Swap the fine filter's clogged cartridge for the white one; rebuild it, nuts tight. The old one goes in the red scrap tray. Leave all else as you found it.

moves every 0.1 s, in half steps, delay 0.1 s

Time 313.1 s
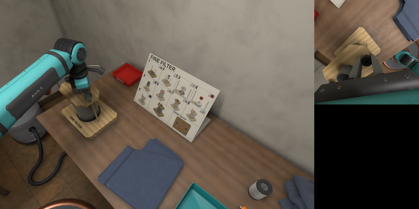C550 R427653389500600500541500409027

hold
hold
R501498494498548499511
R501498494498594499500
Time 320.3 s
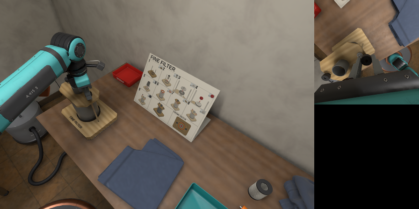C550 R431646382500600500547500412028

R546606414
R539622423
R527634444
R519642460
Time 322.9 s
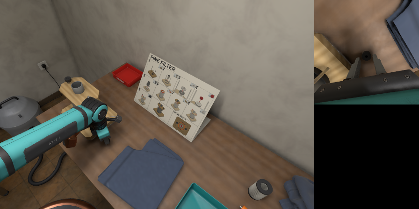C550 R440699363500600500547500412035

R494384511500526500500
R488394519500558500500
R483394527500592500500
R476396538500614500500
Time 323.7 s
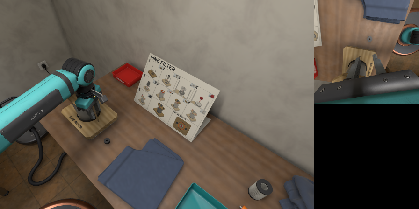C550 R435660373500600499463499407035

R462440567503602501500
R469454552503580500500
R479470537502554501500
R486484520500530500500
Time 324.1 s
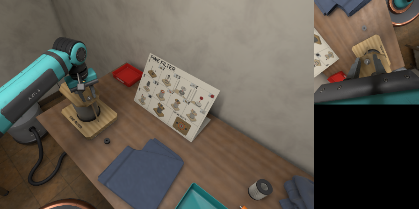C550 R429649385500600500414500449035

R491490509500516500500
R496494505500508500500
hold
hold
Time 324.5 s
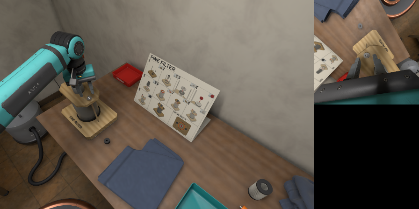C550 R427646388500600499407500462035

hold
hold
R499518502
R498538504
R498552504
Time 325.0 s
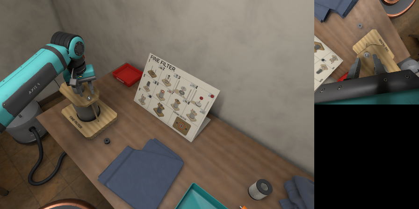C550 R427648389500600500407500462035

R497548501
R499530497
R499514497
hold
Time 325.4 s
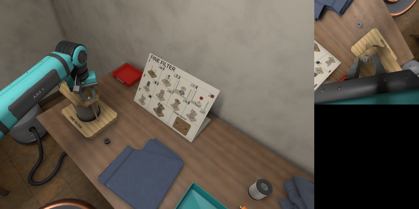C550 R426656389500600499407500462035

hold
hold
R501498498502500501464
hold
hold
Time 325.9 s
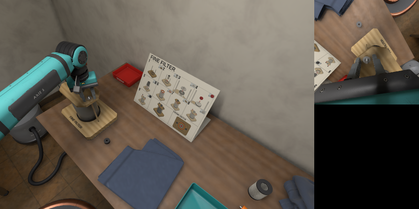C550 R426656389500600500407500462023

hold
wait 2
R499482497
R499466497
R500446496
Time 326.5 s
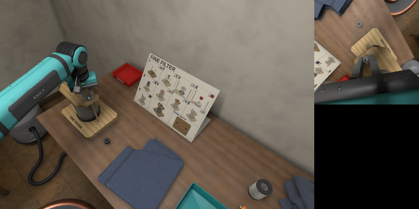C550 R427656389499600500407500462019

R500440489501502498500
R501454470501516498500
R502480447500536500500
R505516419500570500500
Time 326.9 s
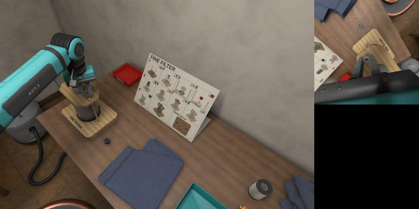C550 R427647388500600501406500465019

R505540399500600500500
R505560395500616500500
R504568402500612500500
R505576418500582498500
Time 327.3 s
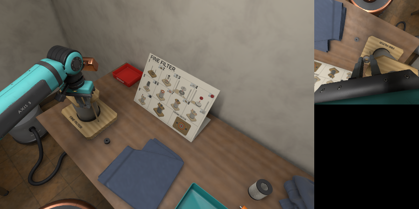C550 R428652372500600501402499519019

R503582430499546498500
R503604442499518498500
R501626452
R501646468
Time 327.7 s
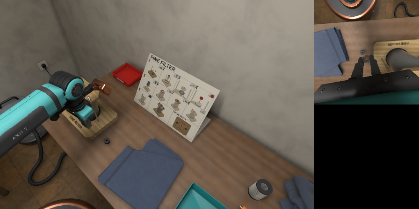C550 R428668358500600501416500554019

R501650483
R500642493
R498626497
R498594497
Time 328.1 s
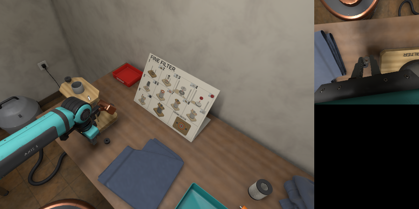C550 R429695354500600500416500555019

R499562498
R499528498
R499510498
hold
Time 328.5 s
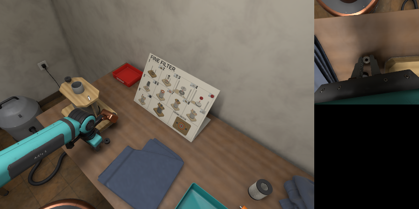C550 R429709354500600500416500555019

hold
R499498498500500500515
hold
hold
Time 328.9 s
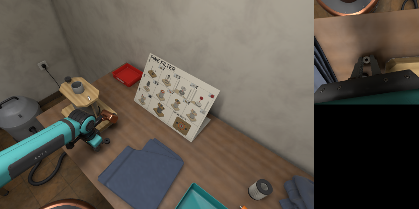C550 R429709354500600500416500555032

hold
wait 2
R500470500500508500506
R500438500500522500500
R499396498500544500500
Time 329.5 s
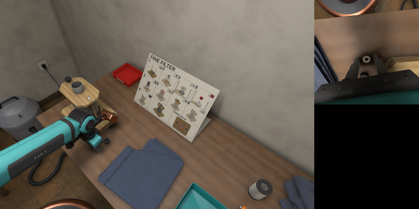C550 R429706354500600500418500557040

R499372498500564500500
R499354498500578500500
R500348500500582500500
R496346505500584500500
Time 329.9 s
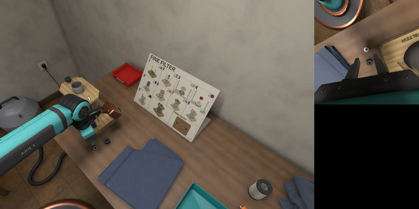C550 R429684354500600500446500584040

R491350511498584499500
R480358535498584499500
R467372558498582501500
R453396588500582502500
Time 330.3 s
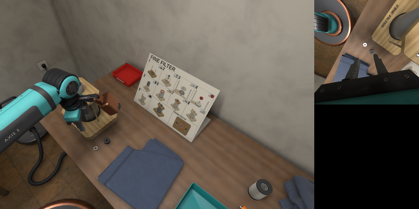C550 R427657358501600500496500600040

R441422607500582502500
R432448624498584500500
R428468632498584501500
R427482635498582501500
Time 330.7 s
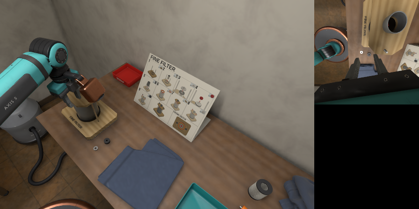C550 R416643377501600500547500588040

R426488635501582502500
R425490633501582502500
R428494628501580501500
R437502610502570501500
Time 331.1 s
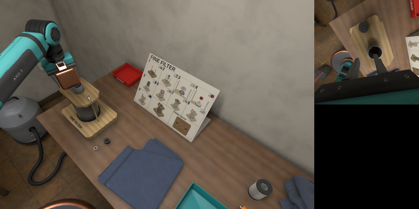C550 R404641401501600499585500553040

R452510588502556501500
R470518552501538503500
R485520527501524503500
R496518507501512502500
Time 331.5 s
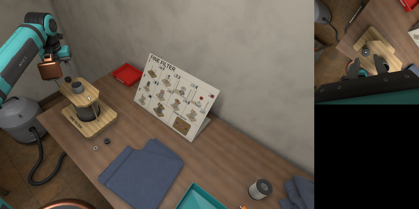C550 R395643416500600499597500523040

R500510500502506500500
R500504498
hold
hold
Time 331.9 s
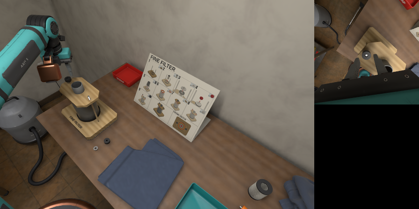C550 R395645417500600500598500519040

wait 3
R500516498
R500534498
R500546498
R501540496
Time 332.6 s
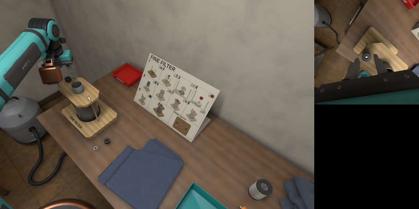C550 R395650417500600500598500519040

R501524496
hold
hold
hold
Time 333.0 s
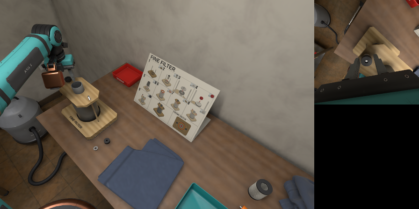C550 R395654417500600500598500519040

R500498498500500500460
hold
hold
hold
R501496496500476500500
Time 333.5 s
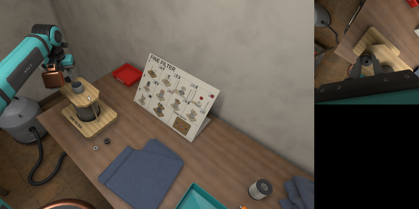C550 R395654417500600500598500519028

R501496496500432500500
R501496496500390500500
R501496496500372500500
R501496498500368500500
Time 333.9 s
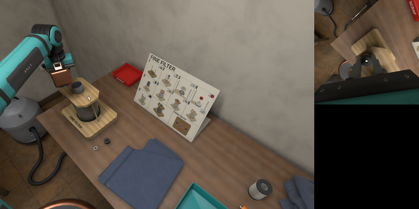C550 R395654417500600500586500551028

R500496497500368500500
R500496497500368500500
R501496497500368500500
R502496498500368500500
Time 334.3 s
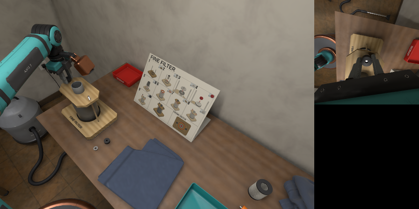C550 R395654417500600500520500598028

R500496496498368500500
R501496496498368500500
R501496498500368500500
R500496497500366500500
